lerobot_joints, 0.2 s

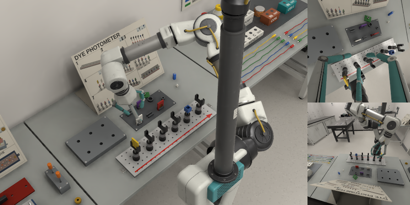R joints 133 17 -121 95 -66 87 23, 504 -65 181, 4 -32 -95, -76 -63 18, 57, tips 0 -35 200, 31 18 200, -30 18 199. Torso joints 268. Base. Camera -328 556 1406, 51 -43 -75, -65 -76 0
{"j1.pos": 132.6, "j2.pos": 17.1, "j3.pos": -121.0, "j4.pos": 95.1, "j5.pos": -66.3, "j6.pos": 87.4, "j7.pos": 23.3, "grip.pos": 33, "thumb_x.pos": 0.0, "thumb_y.pos": -34.8, "thumb_z.pos": 199.5, "index_x.pos": 30.5, "index_y.pos": 17.6, "index_z.pos": 199.5, "middle_x.pos": -30.0, "middle_y.pos": 17.6, "middle_z.pos": 199.2, "t1.pos": 267.7, "forward.pos": 0.0, "left.pos": 0.0, "turn_left.pos": 0.0}

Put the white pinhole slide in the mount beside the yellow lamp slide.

{"j1.pos": 131.8, "j2.pos": 27.8, "j3.pos": -123.0, "j4.pos": 93.1, "j5.pos": -64.6, "j6.pos": 81.7, "j7.pos": 35.8, "grip.pos": 33, "thumb_x.pos": 0.0, "thumb_y.pos": -34.5, "thumb_z.pos": 199.5, "index_x.pos": 31.1, "index_y.pos": 17.5, "index_z.pos": 199.7, "middle_x.pos": -30.0, "middle_y.pos": 17.6, "middle_z.pos": 199.1, "t1.pos": 267.6, "forward.pos": 0.0, "left.pos": 0.2, "turn_left.pos": 0.0}
